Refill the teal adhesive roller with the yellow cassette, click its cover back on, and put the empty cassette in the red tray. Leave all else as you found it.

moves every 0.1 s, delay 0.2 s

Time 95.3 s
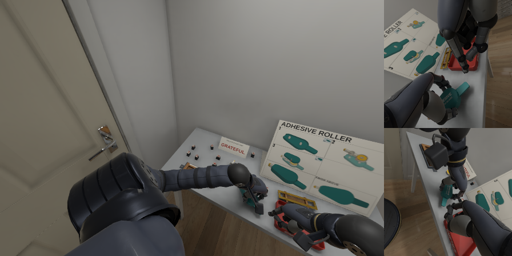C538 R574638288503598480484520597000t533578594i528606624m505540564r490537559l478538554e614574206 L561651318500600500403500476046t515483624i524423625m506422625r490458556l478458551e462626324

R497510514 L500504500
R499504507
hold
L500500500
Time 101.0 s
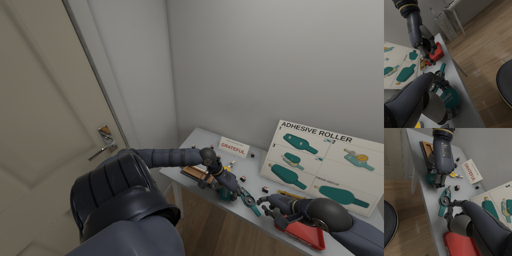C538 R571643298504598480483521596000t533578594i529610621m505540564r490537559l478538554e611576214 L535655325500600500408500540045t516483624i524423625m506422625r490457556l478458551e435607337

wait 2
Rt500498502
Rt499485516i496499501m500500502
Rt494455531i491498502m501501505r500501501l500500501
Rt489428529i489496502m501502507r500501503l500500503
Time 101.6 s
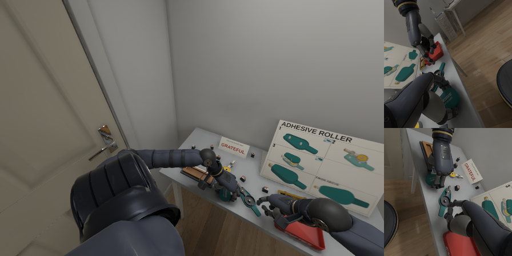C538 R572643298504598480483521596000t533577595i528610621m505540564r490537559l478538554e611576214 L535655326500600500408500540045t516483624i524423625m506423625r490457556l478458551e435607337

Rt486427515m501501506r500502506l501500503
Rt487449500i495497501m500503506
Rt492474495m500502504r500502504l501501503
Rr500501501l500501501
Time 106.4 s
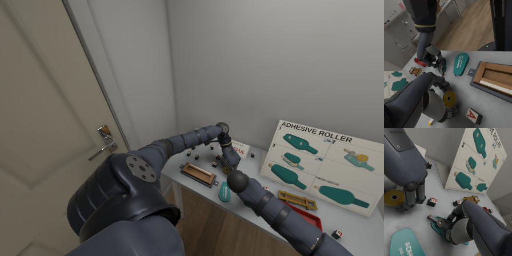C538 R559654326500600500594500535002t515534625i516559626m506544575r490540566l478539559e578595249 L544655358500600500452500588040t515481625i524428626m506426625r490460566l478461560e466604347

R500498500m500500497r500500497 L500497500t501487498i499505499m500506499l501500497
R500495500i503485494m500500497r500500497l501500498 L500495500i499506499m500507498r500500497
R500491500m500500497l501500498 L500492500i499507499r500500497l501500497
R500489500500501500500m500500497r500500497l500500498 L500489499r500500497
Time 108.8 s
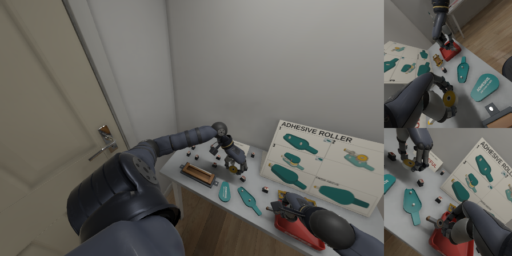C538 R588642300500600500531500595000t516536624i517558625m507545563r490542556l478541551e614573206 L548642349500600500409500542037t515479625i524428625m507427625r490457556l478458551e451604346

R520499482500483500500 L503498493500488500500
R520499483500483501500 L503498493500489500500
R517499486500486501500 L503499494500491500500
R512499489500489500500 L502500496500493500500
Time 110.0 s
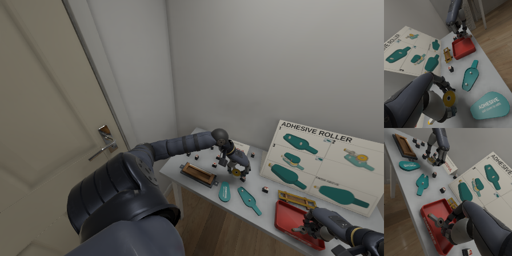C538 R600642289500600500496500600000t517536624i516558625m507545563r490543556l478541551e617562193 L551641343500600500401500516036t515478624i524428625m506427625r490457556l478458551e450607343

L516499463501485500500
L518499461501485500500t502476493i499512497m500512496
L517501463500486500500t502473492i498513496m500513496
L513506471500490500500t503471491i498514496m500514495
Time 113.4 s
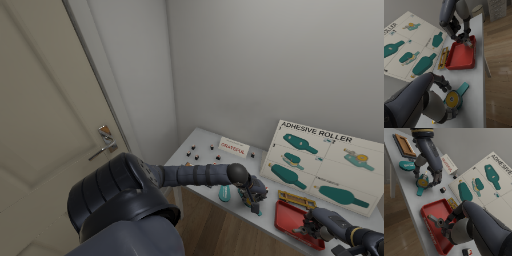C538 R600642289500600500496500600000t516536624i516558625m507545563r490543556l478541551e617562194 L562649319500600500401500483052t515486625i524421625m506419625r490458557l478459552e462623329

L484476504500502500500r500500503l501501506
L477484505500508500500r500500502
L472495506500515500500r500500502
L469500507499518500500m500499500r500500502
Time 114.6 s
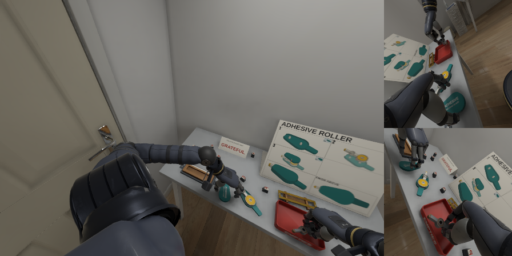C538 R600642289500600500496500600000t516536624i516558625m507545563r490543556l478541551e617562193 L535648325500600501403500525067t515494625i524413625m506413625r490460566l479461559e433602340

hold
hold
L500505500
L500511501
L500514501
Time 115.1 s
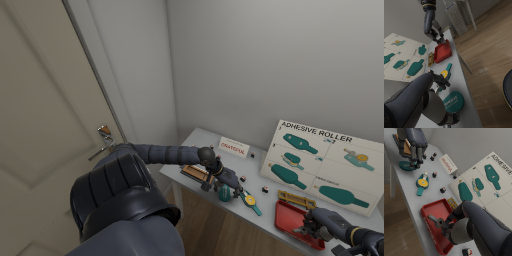C538 R600642289500600500496500600000t516536624i516558625m507545563r490543556l478541551e617562193 L535649325500600500403500525067t515494625i524413625m506413625r490460566l479461559e433602340

L500513500499501500500t500497500i500502500m500502500
L500511499t501495500i500503500m500503500
L500508500500500500500t501480499i499511500m500510499r500500498l500499498
L500504500t500497500i500503500m500502500r500501500l500499500
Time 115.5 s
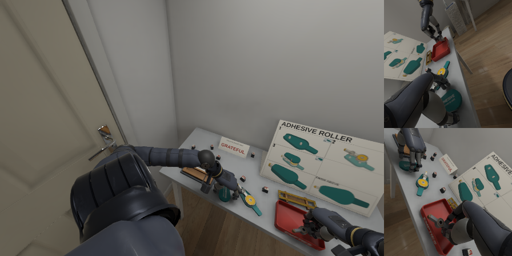C538 R600642289500600500496500600000t516536624i516558625m507545563r490543556l478541551e617562193 L535654325500600499403500525065t515493625i524414625m506414625r490460566l479461559e433604338

Lt500503500i500499500m500499500r500500501l500500501
Lt500508500i500495500m500496501
Lt500498500i500505500m500504500
Lt500496500i500505500
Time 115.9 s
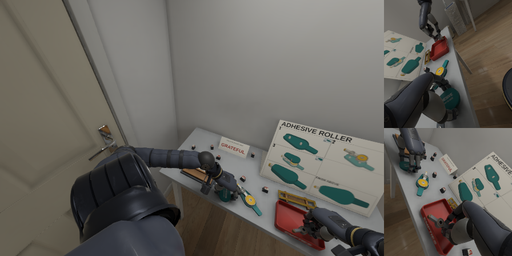C538 R600642290500600500496500600000t516536624i516558625m507545563r490543556l478541551e617562194 L535655325500600500403500525057t515489625i524416625m506416625r490460566l479461560e433604338

L499502500t500495500
Lt500495500i500505500m500505500
Li500505500m500505500
Lt500500499i500505500m500500501
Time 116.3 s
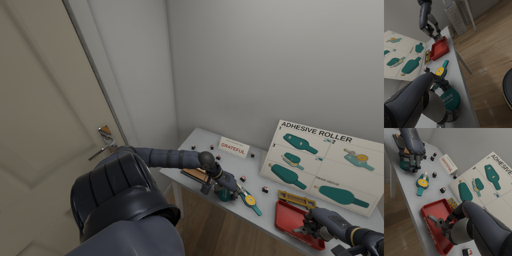C538 R600642290500600500496500600000t516536624i516558625m507545563r490543556l478541551e617562194 L535655325500600500403500525051t515488625i524422625m506422625r490460566l479461560e433604338

Lt500492499m500503499r500500499l500500499
Lt502473495i499511498m500511497r500500497l500500498
Lt504456487i498520495m499519493l501500497
Lt505453483i498524494m499522492r500500497
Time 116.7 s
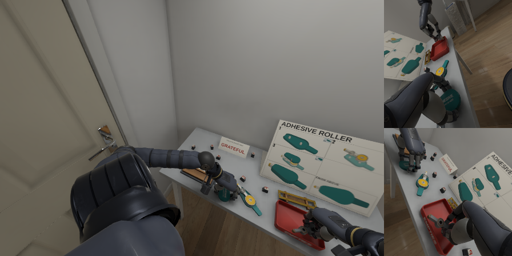C538 R600642290500600500496500600000t516536624i516558625m507545563r490543556l478541551e617562194 L535655325500600500403500525047t515485624i524424625m506423625r490460565l479461559e433604338

L499501500t505452482i497526493m499525491r500500497l501499497
L499498500r500500497
L500493500r500500497l500500498
L500486500m500524492r500500497l500500498
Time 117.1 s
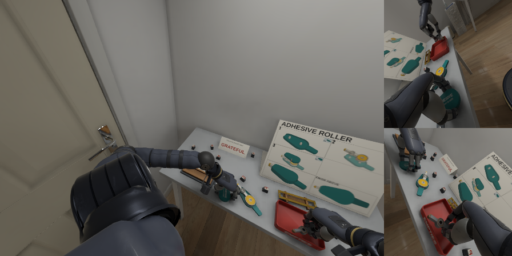C538 R600642289500600500496500600000t516536624i516558625m507545563r490543556l478541551e617562194 L535655325500600500403500525046t515484624i524424625m506424625r490460562l479460556e433604338

L500482500
L500479500t504453482r500499497l500499498
L500479500
L500487500
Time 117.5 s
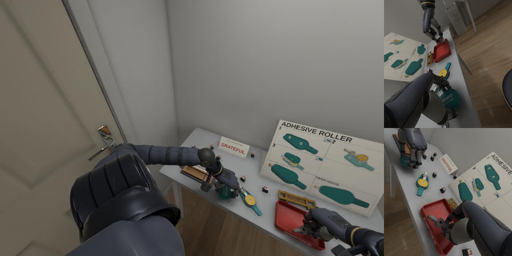C538 R600642289500600500496500600000t516536624i516558625m507545563r490543556l478541551e617562194 L535648325500600500403500525046t515484624i523424625m506424625r490460559l479460553e433601340

Lr499499499l500499498
hold
hold
L508492498500499500500r500499499
L516485496500497500500
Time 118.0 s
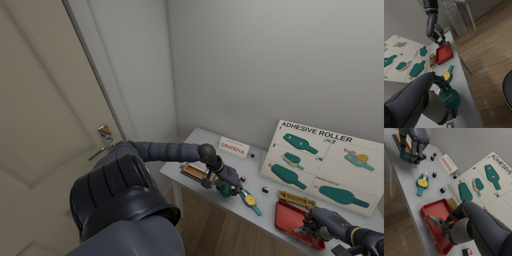C538 R600642289500600500496500600000t516536624i516558625m507545563r490543556l478541551e617562193 L535644325500600500403500525046t515484624i524424625m506424625r490458557l478459551e433600341

L519487496500492500500
L518493496500486500500
L517495496500483500500
L517494496500483500500
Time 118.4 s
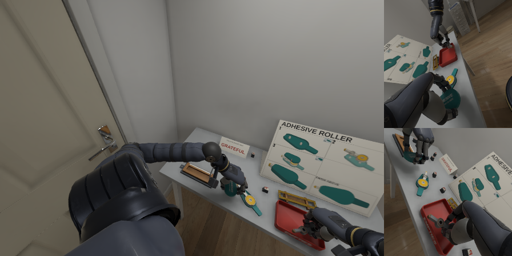C538 R599642289500600500496500600000t516536624i516558625m507545563r490543556l478541551e617562193 L542640324500600500401500513046t515484624i524424625m506424625r490458556l478459551e441606340

L517495496500484500500
L518495496501484500500
L518495496501483500500
L517495496500483500500
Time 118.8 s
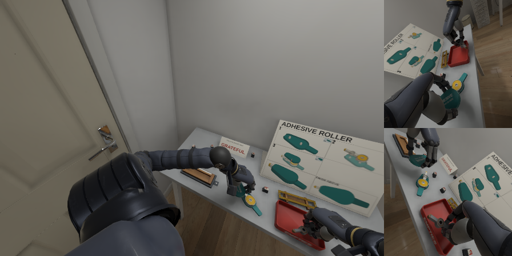C538 R600642289500600500496500600000t516536624i516558625m507545563r490543556l478541551e617562194 L550637322500600500401500488046t515484624i524424625m506424625r490458556l478459551e452615336

L517495496500483500500
L518497496501484500500
L518503496501489500500
L516509496500494500500
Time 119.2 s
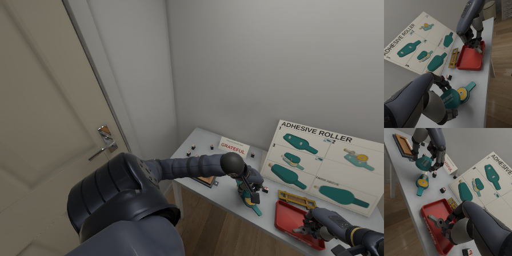C538 R600642289500600500496500600000t516536624i516558625m507545563r490543556l478541551e617562194 L557635321500600499406500465046t515484624i524424625m506424625r490458556l478459551e465621331

L509508497500497500500
L503502499
L500500500
hold
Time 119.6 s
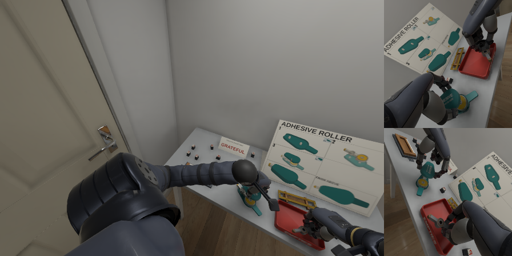C538 R599642289500600500496500600000t516536624i516558625m507545563r490543556l478541551e617562194 L562638319500600500410500457046t515484624i524424625m506424625r490458556l478459551e469623328

L500501500
L500507500
L499514500
L499519500
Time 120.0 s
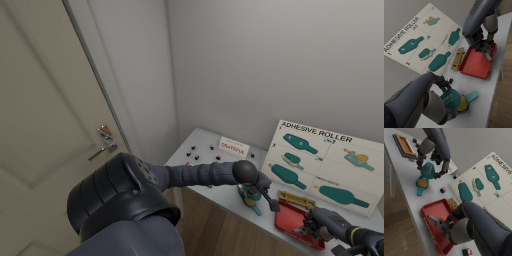C538 R600642289500600500496500600000t516536624i516558625m507545563r490543556l478541551e617562194 L562639320500600500410500457046t515484624i524424625m506424625r490458556l478459551e469624328

L500520500
L500519500
L500516500
L500513500
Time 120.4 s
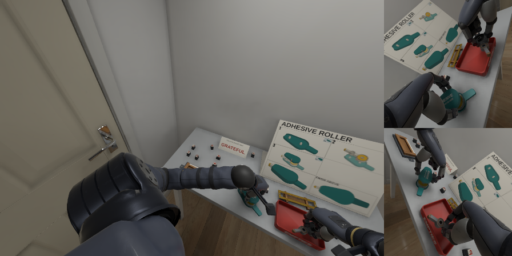C538 R600642289500600500496500600000t516536624i516558625m507545563r490543556l478541551e617562193 L562647319500600500410500457046t515484624i524424625m506424625r490458556l478459551e465625326

L499509500t503453482r500499500
L500507500
L500507500
L500507499
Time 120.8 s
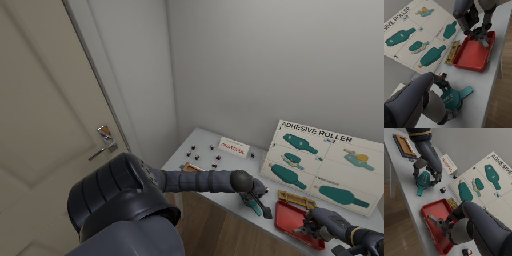C538 R600642289500600500496500600000t516536624i516558625m507545563r490543556l478541551e617562194 L562652320500600500410500457046t514484624i524424625m506423625r490457556l478459551e464626325

L499507499
L499510499
L499512500
L499514500
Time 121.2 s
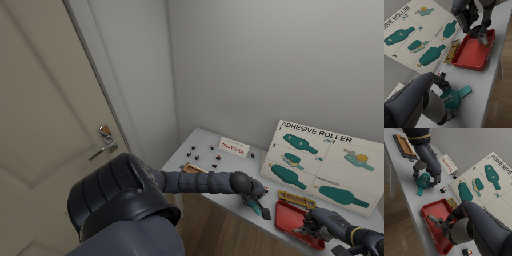C538 R600641290500600500496500600000t516536624i516558625m507545563r490543556l478541551e618562194 L563653320501600500410501457046t513484624i524424625m506423625r490457556l478459551e464626324

L499517500t507452482
L499518500
L499519499
hold
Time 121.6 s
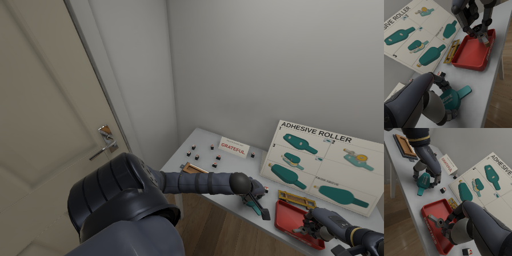C538 R600641290500600500496500600000t516536624i516558625m507545563r490543556l478541551e618562194 L564654320502600501410502457045t513486624i523426625m506425624r490457556l478459551e464626325

L498518499
hold
hold
L498512499
L498508499
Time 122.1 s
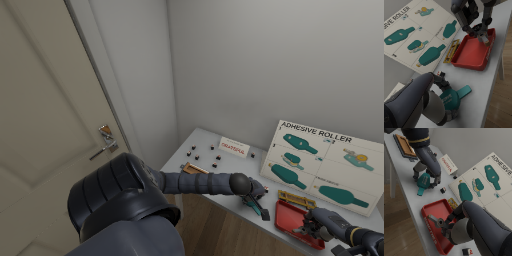C538 R600641290500600500496500600000t516536624i516558625m507545563r490543556l478541551e618562194 L564655320502600501410502457045t512486624i523426625m506425624r490457556l478459551e464626324

L498503499
L498499499
L499494499
L499488500
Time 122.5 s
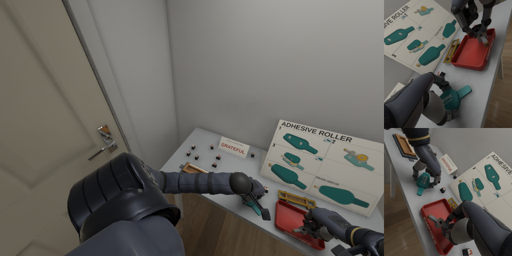C538 R600641289500600500496500600000t516536624i516558625m507545563r490543556l478541551e617562193 L562653319500600500410500457046t513486624i524426625m506424624r490457556l478459551e463626324

L500481500
L500478501
L498475506
R500501501 L495472513500499500500
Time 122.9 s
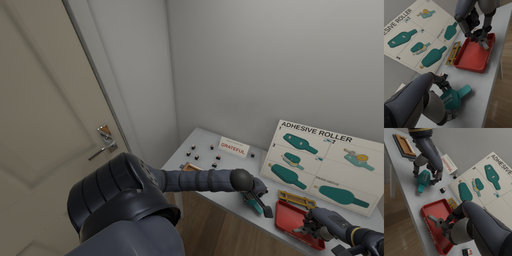C538 R600641289500600500496500600000t516536624i516558625m507545563r490543556l478541551e617562193 L562647320500600500410500457046t513486624i524426625m506424625r490457556l478459551e465625326

R502506507500502500500 L490472524500497500500
R505510514500505500500 L486475535500495500500
R506513517500506500500 L483484542500494500500
R506514517500506500500 L481492546500492500500
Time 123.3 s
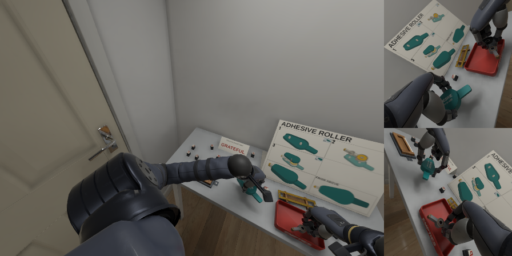C538 R601644294500600500501500600000t516536624i516558625m507545563r490543556l478541551e617564197 L557634332500600500412500452046t513486624i524426625m506424625r490457556l478459551e464621332

R504516512501505500500 L480497546500492501500
R503516507501503499500 L480499546500492501500
R501514502 L481500546500491500500
R500510500 L481500546501491500500
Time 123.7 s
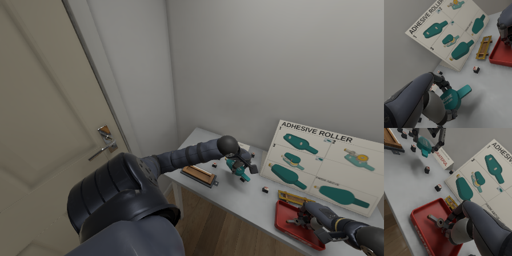C538 R603651298500600500506500600000t516536624i516558625m507545563r490543556l478541551e616569202 L550633350500600500418499443046t513486624i524426625m506424625r490457556l478459551e455615337

R500506500 L481500546501492500500
R500504500 L481500546500492500500
L480500547500491500500
L480500547501491500500t505452482
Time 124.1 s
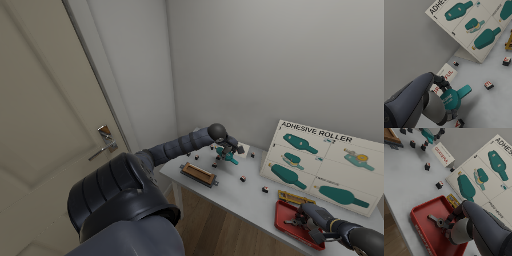C538 R603654298500600500507500600000t516536624i516558625m507545563r490543556l478541551e615571202 L540633373500600499427499432046t513486624i524426625m506424625r490457556l478459551e448610340

L481500546501492500500
L481500546500492500500
L481499546500491500500
L480500546501491500500
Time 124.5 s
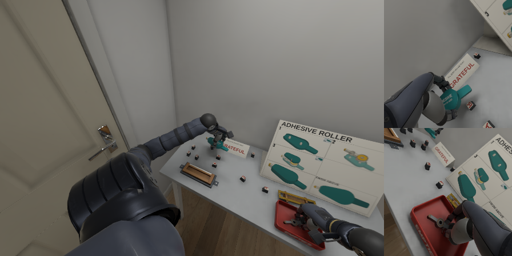C538 R603654298500600500506500600000t516536624i516557625m507545563r490543556l478541551e615572202 L532633394500600499436499423046t513485624i524426625m506424625r490457556l478459551e446606342

L481503545501492500500
L481507544501492500500
L483517541501493500500
L486526534501494500500
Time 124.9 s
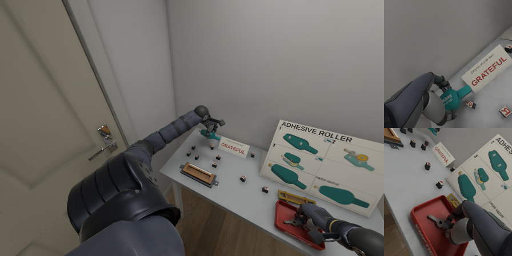C538 R603654298500600500506500600000t516536624i516558625m507545563r490543556l478541551e615572202 L525635411500600500445500416046t512485624i524426625m506424625r490457556l478459551e447603345

L491528522
L495524512
Rt502516494 L498514504
hold
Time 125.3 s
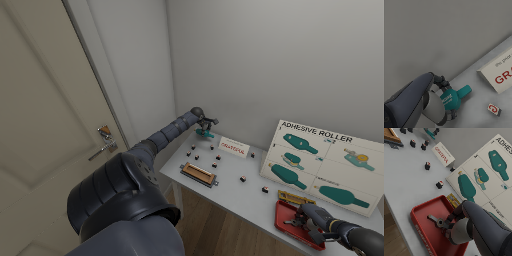C538 R603654298500600500506500600000t516536624i516557625m507545563r490543556l478541551e615572202 L520646422500600500449500414046t512485624i524426625m506424625r490457556l478459551e451605345

hold
hold
L502506500m500524491
R500501500 L502511500500499500500
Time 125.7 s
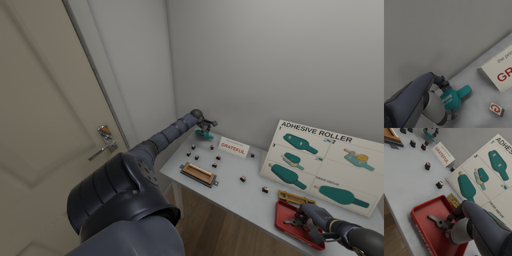C538 R603654298500600500506500600000t516536624i516558625m507545563r490543556l478541551e615572202 L520647422500600500449500414046t512485624i524426625m506424625r490457556l478459551e451605345

L502513500
L501512500
L500509500
L500506500
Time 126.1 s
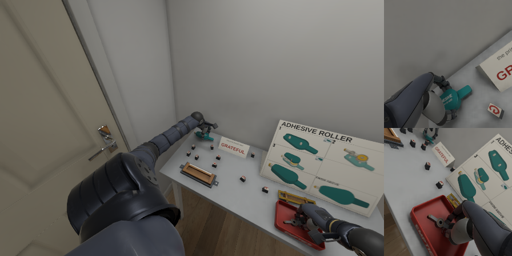C538 R603654298500600500506500600000t516536624i516558625m507545563r490543556l478541551e615572202 L521652422500600500450500413046t512485624i524426625m507424625r490457556l478459551e452607344

L500505500
L500504500
hold
Lt507452482
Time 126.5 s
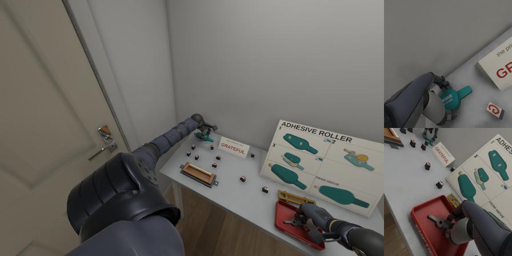C538 R603654298500600500506500600000t516536624i516558625m507545563r490543556l478541551e615572203 L521654423500600501450501413046t512486624i524426625m507424625r490457556l478459551e453607344

hold
hold
L500500500500500500500
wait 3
Rt501510497i501491497 L500501500t504469493i498514497m499515495
Rt500502500i500498500 L500502500499500500500t501495500i500503500m500503500
